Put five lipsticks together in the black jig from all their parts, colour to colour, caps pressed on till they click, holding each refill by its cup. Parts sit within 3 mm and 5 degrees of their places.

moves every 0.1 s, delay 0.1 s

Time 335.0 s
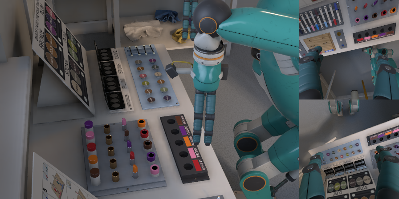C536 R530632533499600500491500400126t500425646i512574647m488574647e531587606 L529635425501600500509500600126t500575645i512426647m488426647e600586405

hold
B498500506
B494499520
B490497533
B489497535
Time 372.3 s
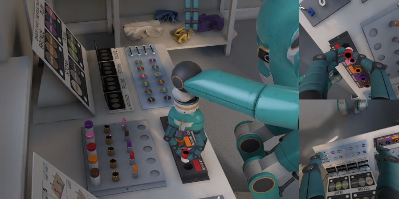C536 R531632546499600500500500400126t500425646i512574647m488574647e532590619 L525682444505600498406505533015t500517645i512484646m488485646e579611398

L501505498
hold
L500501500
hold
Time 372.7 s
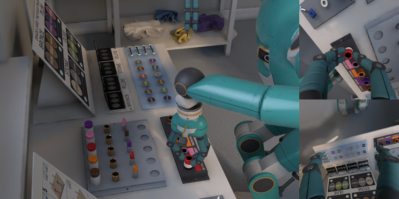C536 R531632546499600500500500400126t500425646i512574647m488574647e532590619 L526685442505600499406505533015t500517645i512484646m488485646e581610398

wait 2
L500502500
L500503500
L500504500
L500505500
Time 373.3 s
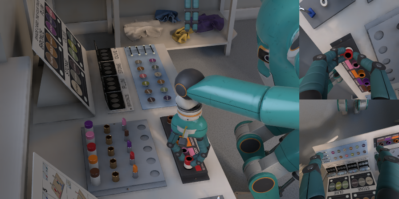C536 R531632546499600500500500400126t500425646i512574647m488574647e532590619 L526685442505600498406505533015t500517645i512484646m488485646e580611398

L500507500
L500508501
L500507501
L500505500
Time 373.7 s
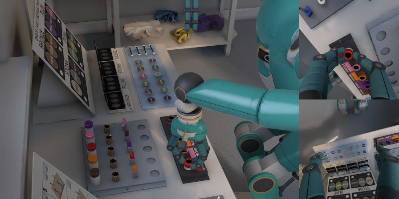C536 R531632546499600500500500400126t500425646i512574647m488574647e532590619 L526688442505600499406506533015t500517645i512484646m488485646e580612398

hold
hold
Lt500497499i500503499m500503499
Lt500499500i500501500m500501500
Lt500502500i500499500m500499500
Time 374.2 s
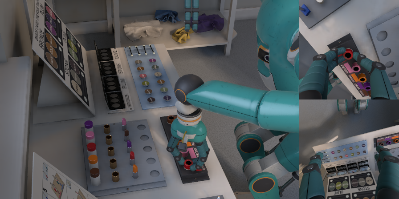C536 R531632546499600500500500400126t500425646i512574647m488574647e532590619 L526689442505600498406505533015t500516645i512484646m488484646e580612398

Lt500503500i500497500m500497500
Lt500504500i500496500m500496500
Lt500509500i500492500m500492500
Lt500513501i500492500m500491500
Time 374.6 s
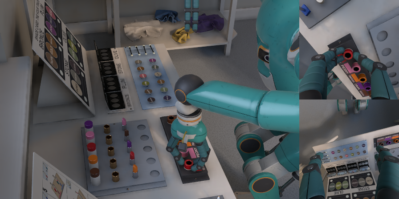C536 R531632546499600500500500400126t500425646i512574647m488574647e532590619 L526690442505600498406505533021t500518644i512480647m488480646e580612398

Lt500513501
Lt500511501
Lt500508501
L499498500t500500501
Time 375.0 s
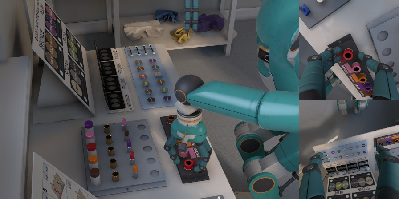C536 R531632546499600500500500400126t500425646i512574647m488574647e532590619 L526690442505600499406505533042t500532645i512473647m488473646e580612398

L500493500t500496500
L495488501t500495500
L485486502
L473486503
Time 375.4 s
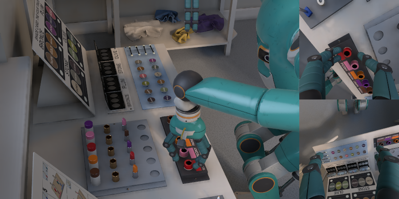C536 R531632546499600500500500400126t500425646i512574647m488574647e532590619 L524686443505600498406505533040t500530646i512473647m488472646e579612398

L462485504
L455486504e464520513
L452488505
L453490505
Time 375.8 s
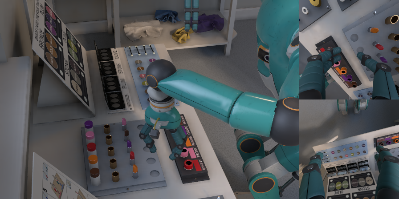C536 R531632546499600500500500400126t500425646i512574647m488574647e532590619 L507680445505600499406506533039t500529646i512473647m488472646e567620402

L458494505
L467498504
L478503502
L488505501
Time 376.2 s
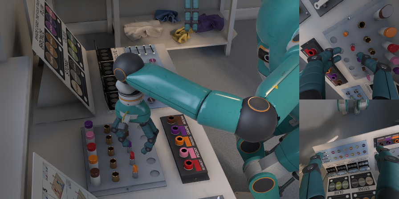C536 R531632546499600500500500400126t500425646i512574647m488574647e532590619 L490678447506600499406506533039t500529646i512473647m488472646e553626411

L495505500
L499503500
hold
hold
